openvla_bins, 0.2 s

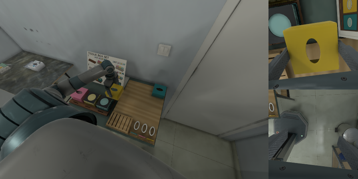R 436 159 239, 0 59 81, 86 42 -30, 128. L -168 7 863, 1 58 81, 36 -76 54, 114. Base. Camera 838, 0 -59 -81

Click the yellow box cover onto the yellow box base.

128 128 128 128 128 128 255 91 131 124 127 126 128 199 128 128 128
